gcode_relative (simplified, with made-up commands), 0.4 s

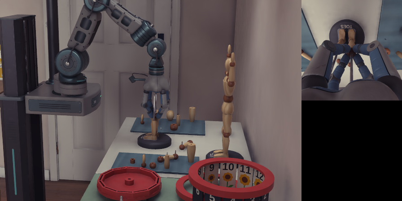R 456 -164 120, 0 0 -100, 76 65 0, 16, tips 0 -18 157, 17 0 157, 0 18 158, -18 0 157. Base. Camera 620 -1902 631, -10 96 -25, 99 11 1

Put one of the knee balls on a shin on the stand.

G91 G1 X0.0 Y0.0 Z0.0 A0.0 B0.0 C0.0 S25.6
M100 (thumb) 0.0 -11.9 3.2
M100 (index) 16.5 0.0 5.6
M100 (middle) -1.0 16.3 5.1
M100 (ring) -16.2 0.0 5.3
